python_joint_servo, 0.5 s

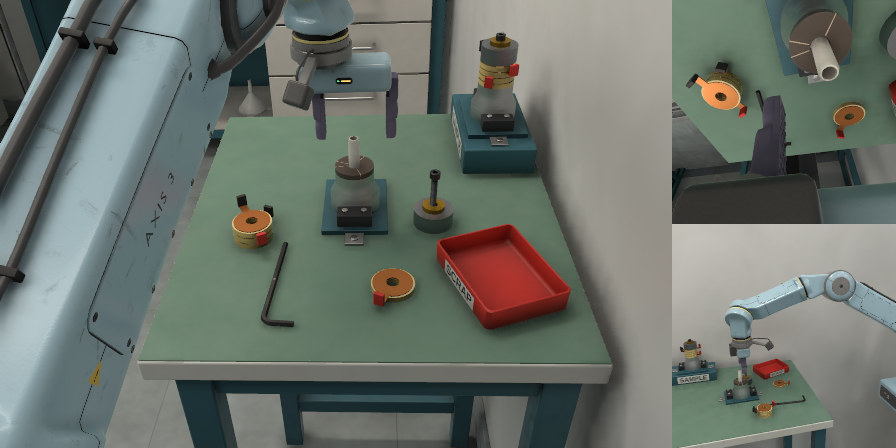R joints 16 54 10 59 -32 81 -30, 709 -132 127, -1 0 -100, 1 -100 0, 72. Torso joints 536. Camera 7 -191 504, 80 6 -60, 5 -100 -4
arm.servo_j([0.278, 0.941, 0.179, 1.027, -0.564, 1.410, -0.522])
arm.gripper.move(0.072)
torso.move(0.536)

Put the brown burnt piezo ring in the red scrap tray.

arm.servo_j([0.279, 1.033, 0.174, 0.991, -0.549, 1.343, -0.503])
arm.gripper.move(0.060)
